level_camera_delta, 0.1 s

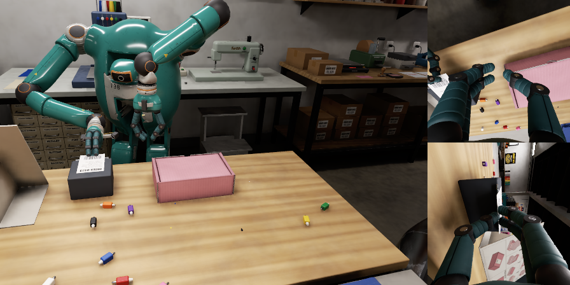R -372 489 900, 27 8 -96, 2 -100 -8, 0, tips 0 -7 145, 12 5 147, -12 5 147. L -195 428 939, 0 100 -2, 100 0 -8, 14, tips 0 16 145, 12 -15 146, -12 -14 146. Base. Camera 564, 2 43 90, 100 -5 0

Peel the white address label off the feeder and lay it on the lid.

R499497501500500500500t500521488i500482491m500482491 L500500500500500500501t500500500i500500500m500500500 B500500500
